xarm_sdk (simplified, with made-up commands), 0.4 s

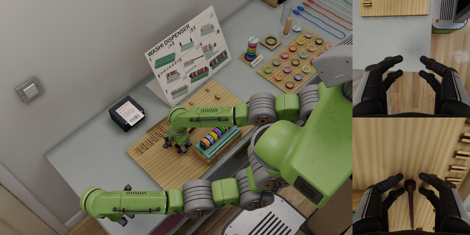R 521 168 29, 10 1 -99, 98 15 10, 32, tips 18 -24 147, 18 24 147, -18 25 147, -18 -24 147. L 405 533 175, 9 -24 -97, -100 -1 -9, 35, tips 18 25 146, 18 -26 146, -18 -27 147, -18 26 146. Base. Camera -86 640 1462, 42 -33 -84, -68 -74 -5
right.set_servo_cartesian([521.4, 167.8, 29.3, 174.1, 0.1, 98.8])
right.set_gripper_position(217)
right.move_thumb(18.5, -23.9, 146.6)
right.move_index(18.4, 24.3, 146.7)
right.move_middle(-18.4, 24.9, 147.0)
right.move_ring(-18.4, -24.2, 146.6)
left.set_servo_cartesian([404.8, 533.5, 175.5, -174.7, -14.1, -90.8])
left.set_gripper_position(236)
left.move_thumb(18.5, 25.4, 146.3)
left.move_index(18.4, -25.5, 146.2)
left.move_middle(-18.4, -26.6, 146.9)
left.move_ring(-18.4, 26.1, 146.2)
base.move(0.0, 0.0, 0.0)

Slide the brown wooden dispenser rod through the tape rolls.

right.set_servo_cartesian([523.4, 153.6, 30.1, 174.7, -0.7, 98.8])
right.set_gripper_position(226)
right.move_thumb(18.4, -25.3, 147.3)
right.move_index(18.4, 24.8, 146.8)
right.move_middle(-18.4, 24.6, 146.9)
right.move_ring(-18.4, -24.6, 146.6)
left.set_servo_cartesian([404.8, 533.6, 175.4, -174.7, -14.1, -90.8])
left.set_gripper_position(237)
left.move_index(18.4, -26.4, 146.4)
left.move_middle(-18.4, -27.3, 146.6)
left.move_ring(-18.4, 25.7, 146.4)
